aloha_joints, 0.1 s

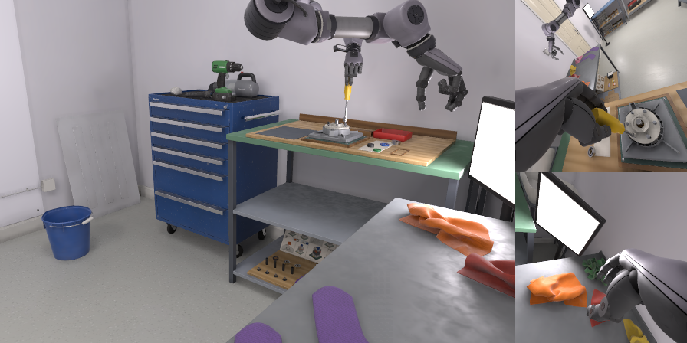R joints -21 28 114 11 -57 26, 381 -399 1120, 0 0 -100, 98 -17 0, 52, tips 15 13 125, 24 80 125, 5 80 125, -11 40 66, -27 38 59. L joints 39 26 43 51 -108 -127, 475 430 1111, 2 -3 -100, 36 93 -2, 20, tips 14 -27 124, 22 -63 125, 5 -63 125, -12 -43 56, -28 -40 51. Torso joints 795. Base. Camera -217 -1325 1243, 16 95 -29, 99 -16 1
[0.674, 0.446, 0.747, 0.886, -1.878, -2.215, 0.21, 0.014, -0.027, 0.124, 0.022, -0.063, 0.125, 0.005, -0.063, 0.125, -0.012, -0.043, 0.056, -0.028, -0.040, 0.051, -0.369, 0.482, 1.996, 0.186, -0.987, 0.445, 0.54, 0.015, 0.013, 0.125, 0.024, 0.080, 0.125, 0.005, 0.080, 0.125, -0.011, 0.040, 0.066, -0.027, 0.038, 0.059, 0.795, 0.000, 0.000, 0.000]

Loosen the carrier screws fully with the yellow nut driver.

[0.672, 0.447, 0.749, 0.886, -1.875, -2.215, 0.06, 0.019, -0.065, 0.107, 0.020, -0.041, 0.116, 0.005, -0.046, 0.117, -0.012, -0.043, 0.056, -0.028, -0.040, 0.050, -0.369, 0.482, 1.996, 0.186, -0.987, 0.445, 0.55, 0.015, 0.014, 0.124, 0.024, 0.081, 0.126, 0.005, 0.081, 0.126, -0.012, 0.040, 0.066, -0.027, 0.037, 0.059, 0.795, 0.000, 0.000, 0.000]
